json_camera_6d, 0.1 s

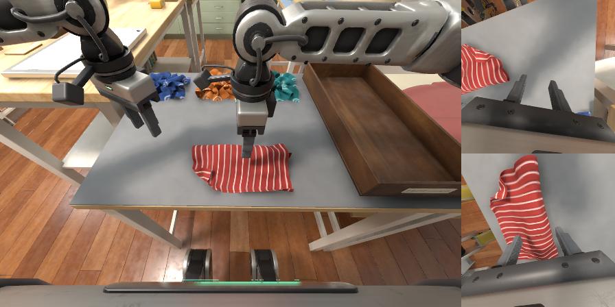R 34 -32 378, 0 61 80, 0 -80 61, 68. L -189 -61 370, 0 60 80, -87 -40 30, 45. Base. Head 0 53. Camera 352, 0 -61 -80
{"right": {"position": [0.034, -0.032, 0.378], "rotation": [-1.000, -0.001, -0.004, -0.002, -0.796, 0.606], "gripper": 0.068}, "left": {"position": [-0.189, -0.061, 0.370], "rotation": [-0.498, 0.691, -0.524, -0.867, -0.396, 0.302], "gripper": 0.045}, "base": [0.000, 0.000, 0.000], "head": [0.001, 0.920]}

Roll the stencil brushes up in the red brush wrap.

{"right": {"position": [0.030, -0.031, 0.383], "rotation": [-1.000, -0.001, -0.004, -0.002, -0.796, 0.606], "gripper": 0.068}, "left": {"position": [-0.189, -0.061, 0.370], "rotation": [-0.498, 0.691, -0.524, -0.867, -0.396, 0.302], "gripper": 0.045}, "base": [0.000, 0.000, 0.000], "head": [0.001, 0.920]}
